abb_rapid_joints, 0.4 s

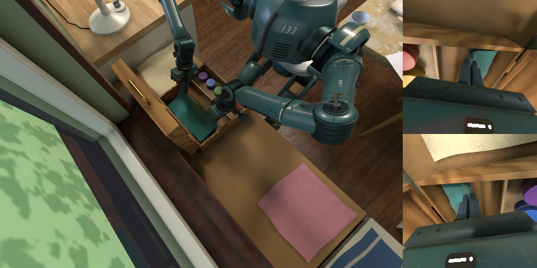R joints 116 47 -124 123 -100 55 -14, 438 -159 62, 32 13 -94, -95 -2 -32, 5. L joints 112 26 -118 116 -100 57 2, 438 47 64, 32 -14 -94, 95 -1 32, 5. Torso joints 263. Base. Camera 635 324 829, -14 -33 -93, -77 63 -10
T_ROB_R: MoveAbsJ [116.1,46.5,-124.5,123.1,-100.2,55.5,-14.2], vmax, fine, tool0;
T_ROB_R: g_MoveTo 4.5;
T_ROB_L: MoveAbsJ [112.5,25.6,-118.0,116.3,-99.6,57.1,1.8], vmax, fine, tool0;
T_ROB_L: g_MoveTo 4.5;
Set_torso [262.5];
Set_base [0.0,0.0,0.0];

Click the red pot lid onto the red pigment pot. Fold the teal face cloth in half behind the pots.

T_ROB_R: MoveAbsJ [114.1,47.4,-125.8,126.5,-104.7,55.0,-10.1], vmax, fine, tool0;
T_ROB_R: g_MoveTo 3.9;
T_ROB_L: MoveAbsJ [110.6,25.3,-119.1,119.7,-103.8,56.7,6.9], vmax, fine, tool0;
T_ROB_L: g_MoveTo 4.4;
Set_base [-0.1,-0.1,0.0];
